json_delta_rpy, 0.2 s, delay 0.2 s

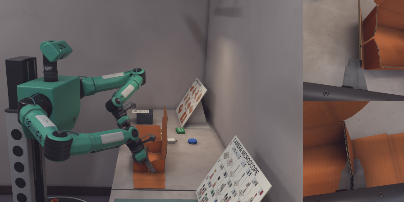R 656 -179 19, 52 15 -84, 26 -97 -2, 2. L 498 74 82, 63 -13 -77, 9 -97 24, 0. Base. Camera 968 -1652 757, -21 94 -26, 98 22 2

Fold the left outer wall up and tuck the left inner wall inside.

{"right": {"position": {"x": 0.1, "y": -0.4, "z": -0.2}, "grip": 0.01}, "left": {"position": {"x": 4.7, "y": -11.9, "z": 3.6}, "rotation": {"roll": -0.1, "pitch": 0.5, "yaw": 0.3}}}
